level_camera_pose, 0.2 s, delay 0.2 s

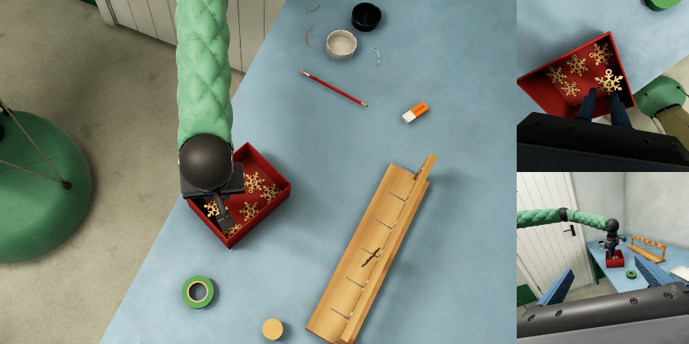R -438 763 51, 70 7 71, 71 -11 -69, 110. L -85 963 345, 0 100 10, -99 1 -10, 26. Camera 1042, 0 93 38, 100 0 0
R391691263570507571571489431110 L479741336500600510401501490026

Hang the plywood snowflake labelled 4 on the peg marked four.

L479734336500599510401501490022
